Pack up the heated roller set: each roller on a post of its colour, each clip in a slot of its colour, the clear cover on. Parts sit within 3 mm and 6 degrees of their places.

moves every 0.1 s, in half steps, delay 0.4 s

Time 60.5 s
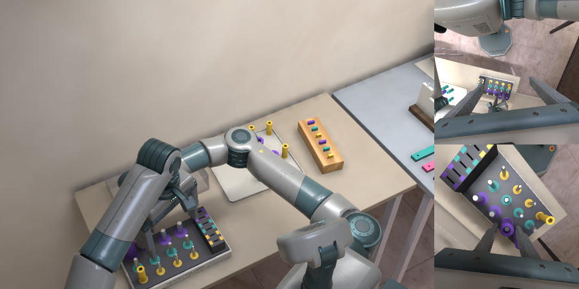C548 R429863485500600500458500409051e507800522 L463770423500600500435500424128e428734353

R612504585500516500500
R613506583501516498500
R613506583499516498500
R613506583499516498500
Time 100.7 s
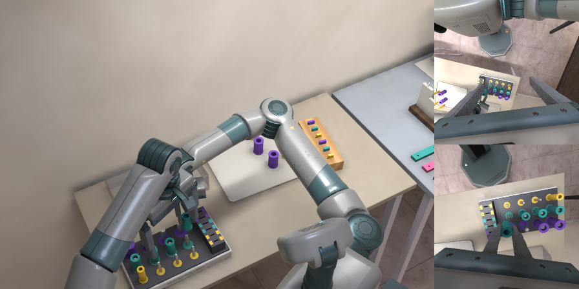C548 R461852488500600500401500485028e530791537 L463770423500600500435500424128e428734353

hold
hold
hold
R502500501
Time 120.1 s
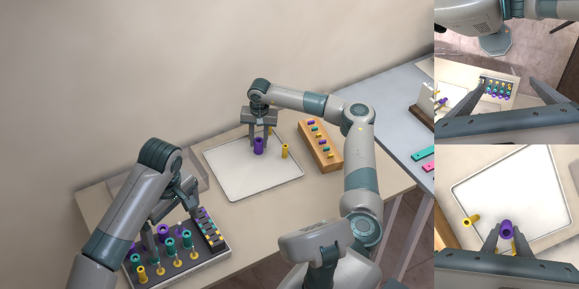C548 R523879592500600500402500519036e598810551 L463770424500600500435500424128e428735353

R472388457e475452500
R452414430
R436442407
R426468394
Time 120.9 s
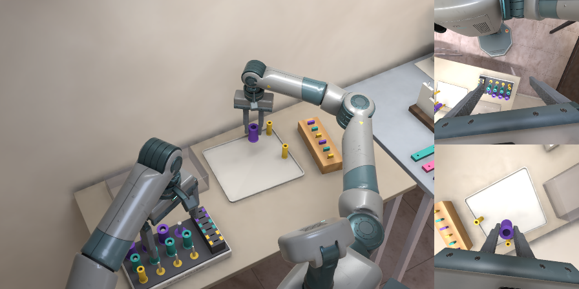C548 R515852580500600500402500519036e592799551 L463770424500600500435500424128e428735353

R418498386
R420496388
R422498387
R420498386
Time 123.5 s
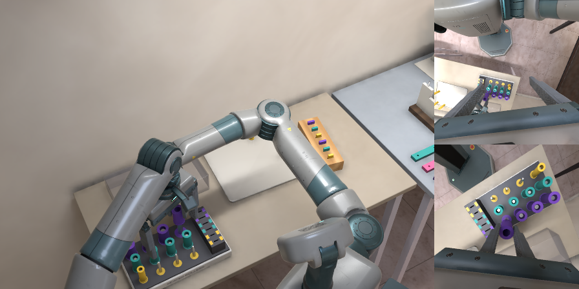C548 R454854498500600500402500519036e529792537 L463770423500600500435500424128e428734353

hold
hold
R501508496
R499520496
R499534496
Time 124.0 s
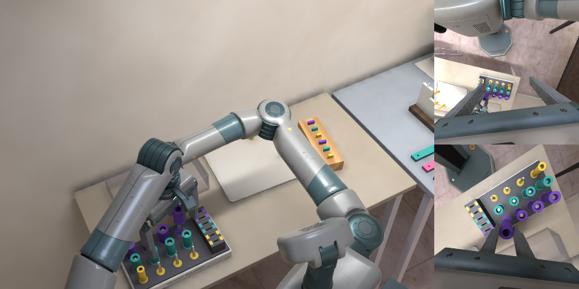C548 R455854498500600500402500519036e530792538 L463770423500600500435500424128e428734353

R501544498
R502556499
R502560499
R502554499
R502540499
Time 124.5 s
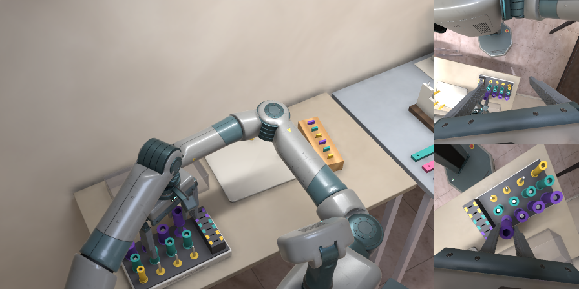C548 R454858498500600500402500519036e529795538 L463770423500600500435500424128e428734353

R502524499
R502512499502500501515
hold
hold
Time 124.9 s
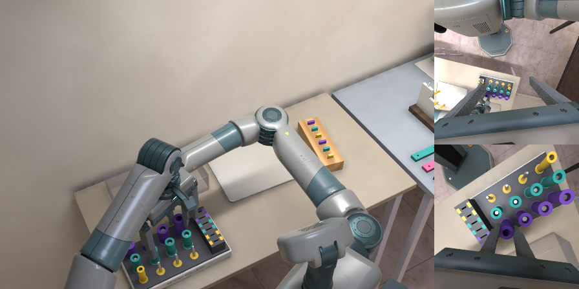C548 R454867498500600500402500519036e529799538 L463770424500600500435500424128e428734353

hold
hold
hold
R502456501
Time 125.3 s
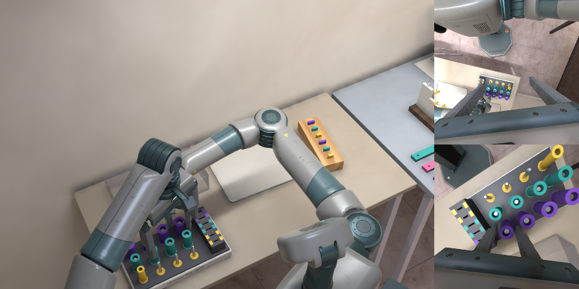C548 R455870498500600500402500519051e529801539 L463770423500600500435500424128e428734353

R505420503
R528408526e536450512
R557430550e564462525
R582460573
R596484585498500499485
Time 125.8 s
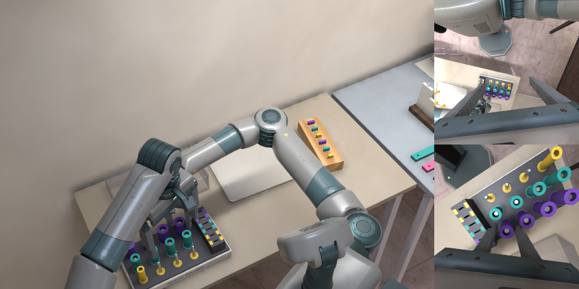C548 R454865498500600500402500519051e529798538 L463770424500600500435500424128e428734353

R598498590
R600504590
R600506590
R600506590e616512524
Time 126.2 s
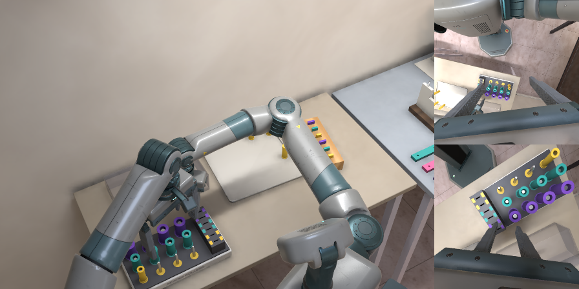C548 R464856506500600501402500519051e538793542 L463770423500600500435500424128e428734353

R598506590
R599504588
R599504588
R598504590
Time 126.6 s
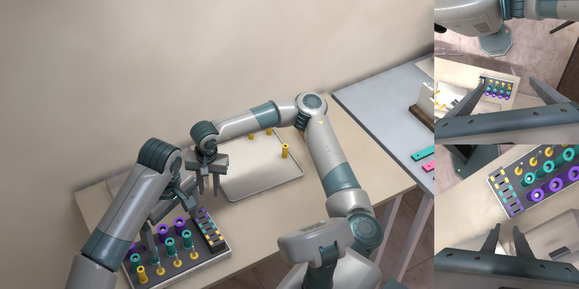C548 R483857524500600500402500519036e564797550 L463770424500600500435500424128e428735353

R598506590
R598506590e599514493
R599504588e592508489
R599504588
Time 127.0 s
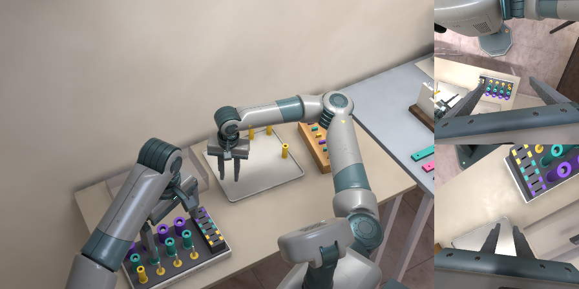C548 R500858540499600499402500519036e584800552 L463770424500600500435500424128e428734353

R597504587
R597506587
R598506590
R597508587
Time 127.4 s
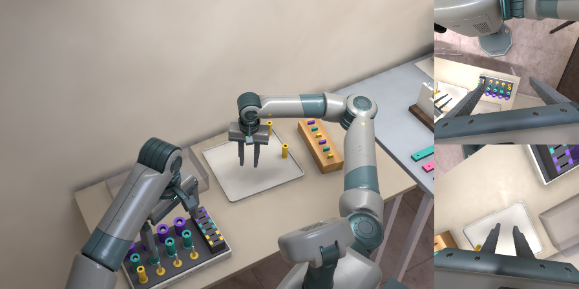C548 R517859556500600499402500519036e601802550 L463770424500600500435500424128e428734353

R592512582
R582518573
R567528559
R549534544
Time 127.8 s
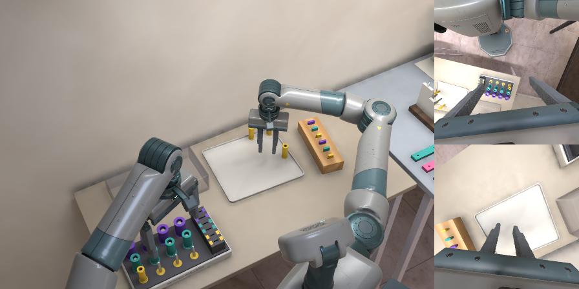C548 R534861572500600499402500519036e614805547 L463770424500600500435500424128e428734353

R529532524
R512526509
hold
hold
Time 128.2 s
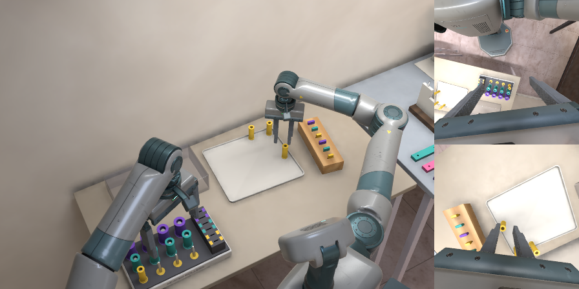C548 R546866583500600499402500519036e621808544 L463770424500600500435500424128e428735353

hold
R501498498
hold
hold
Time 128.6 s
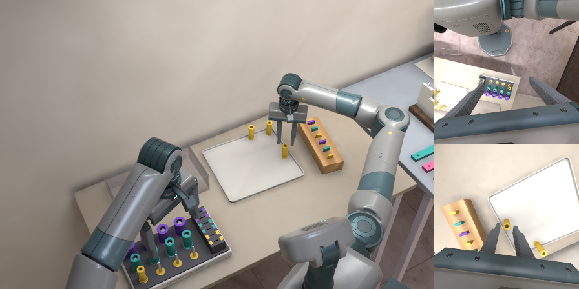C548 R547869585500600500402500519036e622809544 L463770424500600500435500424128e428735353

hold
hold
R497496495
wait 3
R501496496
hold
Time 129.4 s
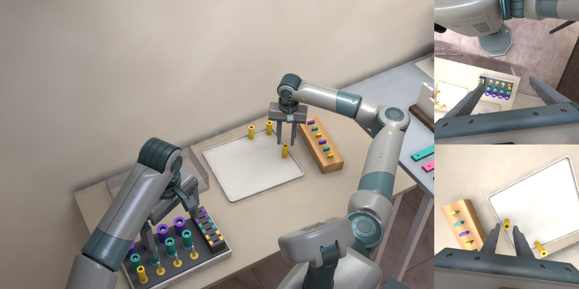C548 R547869584500600500402500519036e622809544 L463770424500600500435500424128e428734353

hold
R501520498
R502542499e502506499
R503554497e500508500
R501546498e500506500
R501530498
R501514498
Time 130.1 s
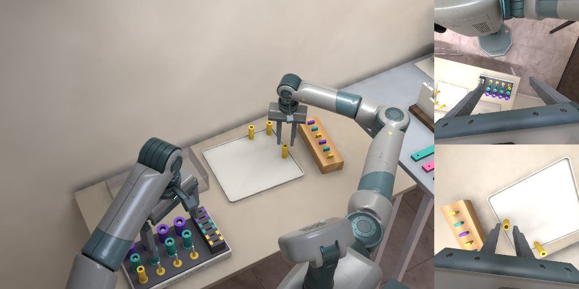C548 R547871584500600500402500519036e622809544 L463770424500600500435500424128e428734353

hold
hold
R501498498502500501464
hold
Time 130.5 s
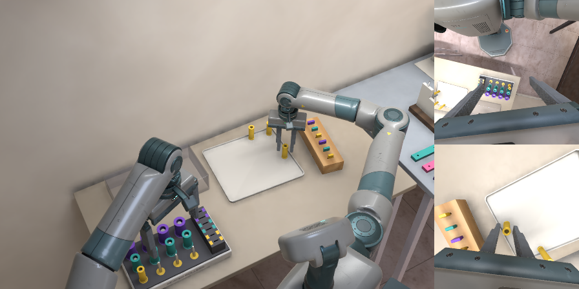C548 R547879584500600500402500519036e622810544 L463770424500600500435500424128e428734353

hold
hold
R499492496
R499470496
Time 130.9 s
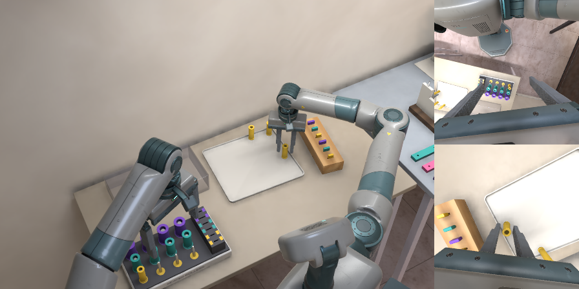C548 R547879584500600500402500519021e622810544 L463770424500600500435500424128e428734353

R499440498
R501406498
R498384493
R480384472
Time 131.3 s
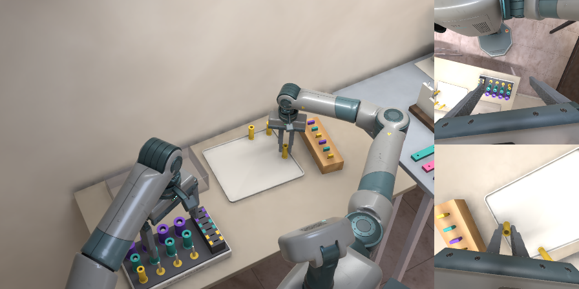C548 R547878584500600500402500519021e623810544 L463770424500600500435500424128e428734353

R458398448
R435428423e455470515
R421454407e450474516
R415478399e444476516
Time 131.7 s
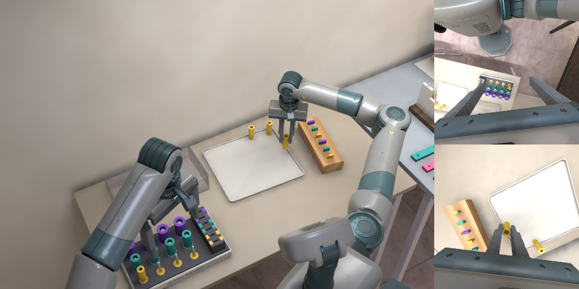C548 R547861583499600500402499519021e622806544 L463770424500600500435500424128e428734353

R411490396
R409496396
R410498394
R410498394
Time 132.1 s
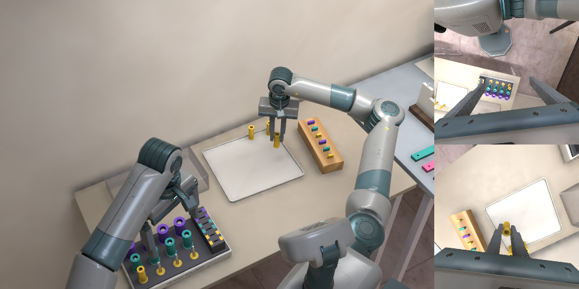C548 R534851569500600501402500519021e614802547 L463770424500600500435500424128e428735353

R412498394
R412496394e408478511
R412496394
R410496394
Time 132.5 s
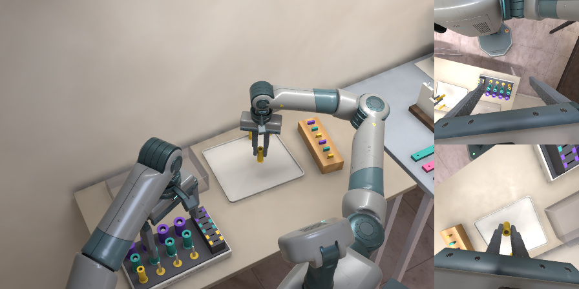C548 R519851552500600501402500519021e602799550 L463770424500600500435500424128e428735353

R410498394
R409500396
R411498396e383480488
R411498396
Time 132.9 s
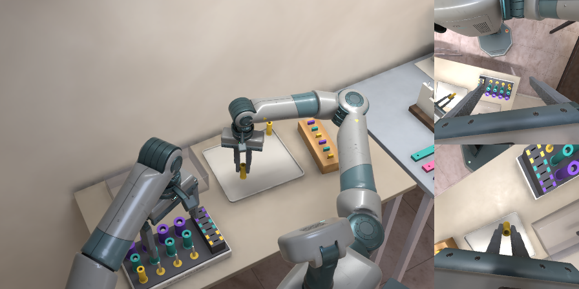C548 R503851534500600501402500519021e585796551 L463770424500600500435500424128e428734353

R412496394
R412498394
R412498394
R411498396e381486456
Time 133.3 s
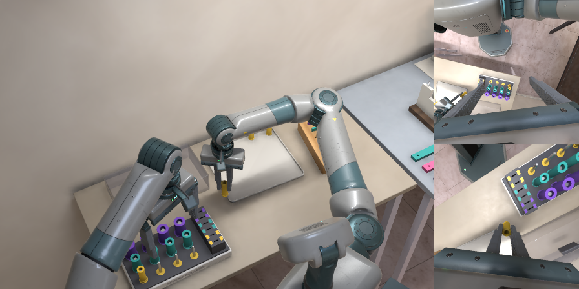C548 R488851517500600501402500519021e565792550 L463770424500600500435500424128e428734353

R411498396e381484448
R411498396e385486443
R413498397e386492437
R413498397e392494432
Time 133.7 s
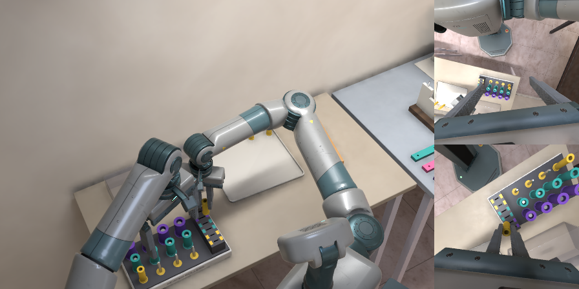C548 R474851501501600501402500519021e549791545 L463770424500600500435500424128e428734353

R417498400e397496428
R423500407e411498431
R433500418
R443502433
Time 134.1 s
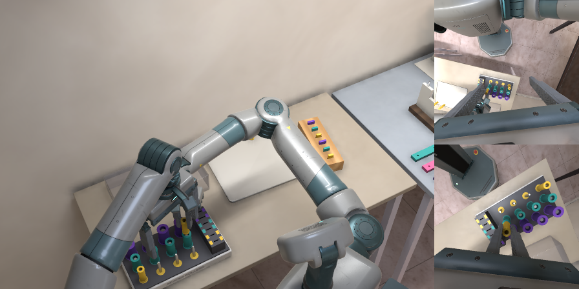C548 R457851481501600500402501519021e523787533 L463770423500600500435500424128e428734353

R456506447
R473510468
R488514484
R497510495
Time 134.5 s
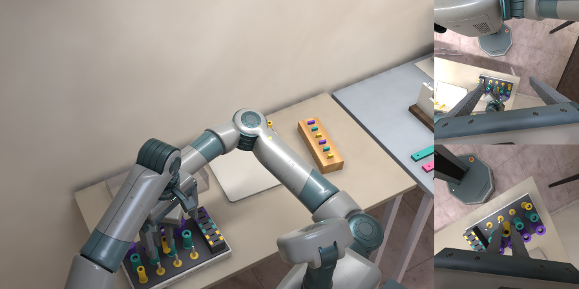C548 R444851466501600501402501519021e508787521 L463770423500600500435500424128e428734353

R502506499
hold
hold
hold
